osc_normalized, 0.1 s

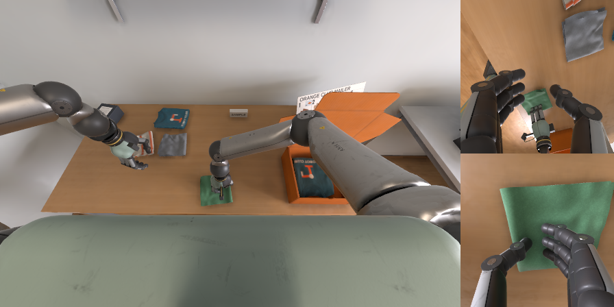R 362 44 853, -1 1 -100, -14 99 1, 14, tips 0 -17 145, 23 15 146, 0 15 147, -23 15 147. L 414 351 1073, 8 -9 -99, 94 -33 11, 39, tips 0 29 145, 23 -27 147, 0 -27 147, -23 -27 147. Base. Head 0 60. Camera 121 3 1619, 49 0 -87, 0 -100 0

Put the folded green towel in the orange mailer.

[-0.001, 0.000, -0.009, 0.000, 0.000, 0.000, 0.66, 0.000, 0.000, 0.000, 0.000, 0.000, 0.000, 0.000, 0.000, 0.000, 0.000, 0.000, 0.000, 0.000, 0.000, 0.000, 0.000, 0.000, 0.000, 0.38, 0.000, 0.000, 0.000, 0.000, 0.000, 0.000, 0.000, 0.000, 0.000, 0.000, 0.000, 0.000, 0.000, 0.000, 0.000, 0.000, 0.000]
